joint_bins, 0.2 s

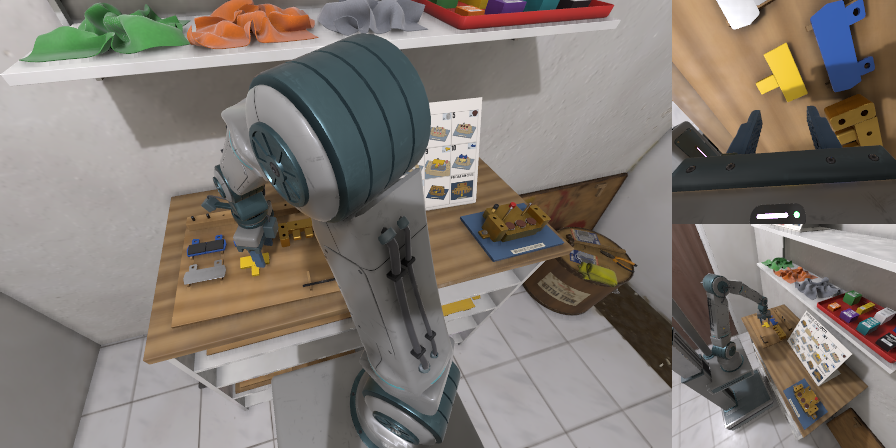R joints -44 15 -18 120 6 45 -45, 420 193 69, 1 0 -100, 93 -38 1, 52. Torso joints 462. Base. Head -15 49. Camera -1 130 611, 64 -17 -75, -26 -96 0

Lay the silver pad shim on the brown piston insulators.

124 142 143 110 126 132 110 121 128 128 128 128 128 128
